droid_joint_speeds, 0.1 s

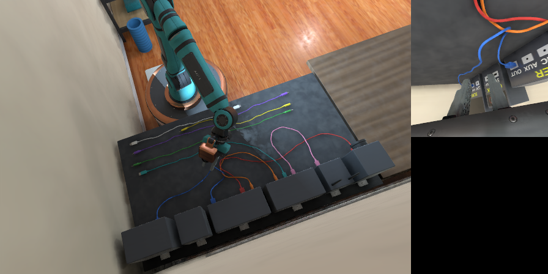R joints -32 2 113 -57 51 92, 707 233 98, 68 -35 -65, 46 89 0, 28. Camera 1003 342 1133, -38 -11 -92, -3 99 -11

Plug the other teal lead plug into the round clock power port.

[0.30, -0.05, 0.07, -0.02, 0.26, 0.27, 0.75]
